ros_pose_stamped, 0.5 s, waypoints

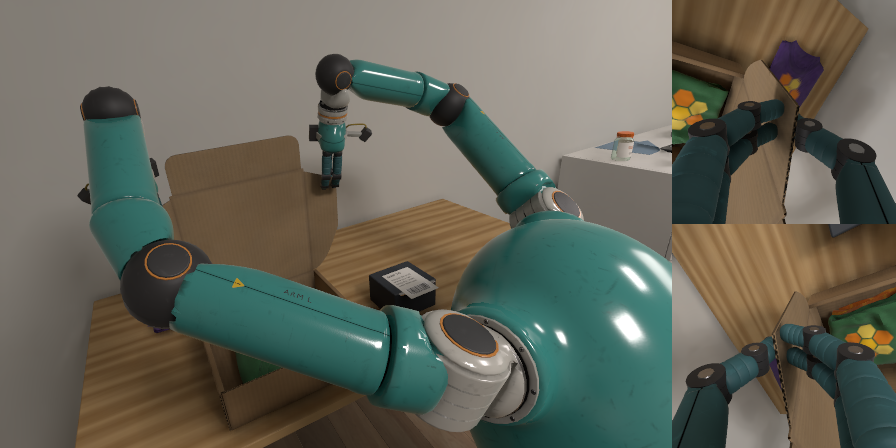R 510 -71 1116, 28 -13 -95, -66 69 -29, 0, tips 0 -10 145, 12 5 145, -12 8 147. L 670 272 1112, 40 -18 -90, 91 -1 41, 0, tips 0 7 145, 12 -8 146, -12 -12 147. Base. Camera -27 561 1362, 59 -71 -39, -79 -61 -9
right_pose: {position: {x: 0.5100, y: -0.0713, z: 1.1158}, orientation: {x: -0.375, y: 0.914, z: -0.114, w: 0.107}}
right_gripper: {position: 0.0000}
right_thumb: {thumb_x: 0.0000, thumb_y: -0.0096, thumb_z: 0.1449}
right_index: {index_x: 0.0115, index_y: 0.0046, index_z: 0.1453}
right_middle: {middle_x: -0.0115, middle_y: 0.0085, middle_z: 0.1466}
left_pose: {position: {x: 0.6705, y: 0.2719, z: 1.1116}, orientation: {x: 0.707, y: 0.670, z: 0.087, w: 0.208}}
left_gripper: {position: 0.0000}
left_thumb: {thumb_x: 0.0000, thumb_y: 0.0068, thumb_z: 0.1454}
left_index: {index_x: 0.0115, index_y: -0.0078, index_z: 0.1455}
left_middle: {middle_x: -0.0115, middle_y: -0.0119, middle_z: 0.1472}
base: {forward: 0.0000, left: 0.0000, turn_left: 0.000}

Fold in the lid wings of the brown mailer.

right_pose: {position: {x: 0.4966, y: -0.0558, z: 1.1133}, orientation: {x: -0.252, y: 0.953, z: -0.108, w: 0.131}}
right_thumb: {thumb_x: 0.0000, thumb_y: 0.0020, thumb_z: 0.1395}
right_index: {index_x: 0.0115, index_y: 0.0016, index_z: 0.1443}
right_middle: {middle_x: -0.0115, middle_y: -0.0035, middle_z: 0.1416}
left_pose: {position: {x: 0.6509, y: 0.2711, z: 1.1102}, orientation: {x: 0.616, y: 0.755, z: 0.059, w: 0.218}}
left_thumb: {thumb_x: 0.0000, thumb_y: -0.0061, thumb_z: 0.1390}
left_index: {index_x: 0.0115, index_y: -0.0043, index_z: 0.1435}
left_middle: {middle_x: -0.0115, middle_y: 0.0011, middle_z: 0.1412}
base: {forward: 0.0000, left: -0.0001, turn_left: 0.000}
